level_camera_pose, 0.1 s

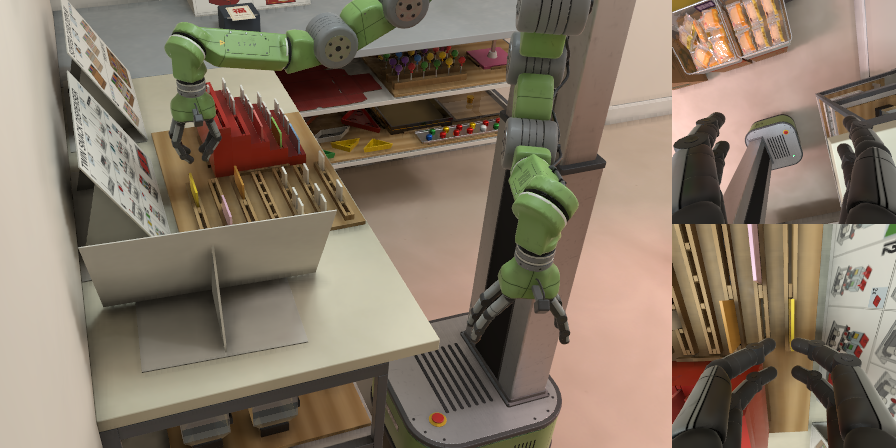R -297 886 1452, -3 100 0, -95 -3 -32, 16, tips 19 -16 147, 18 16 147, -18 16 147, -18 -16 146. L 320 901 924, 0 100 0, -100 0 1, 126, tips 18 74 147, 18 -74 147, -18 -74 147, -18 74 147. Base. Camera 1872, 1 60 80, 100 -2 0
R426721613497600500405497468016t500500500i500500500m500500500r500500500 L580725481500600500400500501126t500500500i500500500m500500500r500500500 B500500500

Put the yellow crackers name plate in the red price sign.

R424731607496600499405496468016
